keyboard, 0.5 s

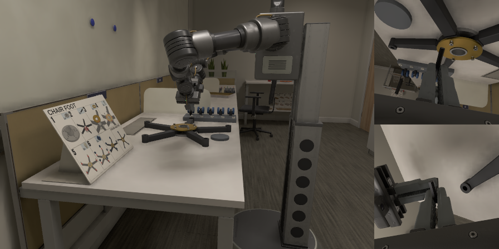R 28 217 1389, -17 71 -69, 17 71 69, 5. L 21 244 1348, 17 71 69, -97 0 24, 6. Base. Camera 429, 0 24 97, 100 0 0

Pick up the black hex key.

R> x5 L> z24
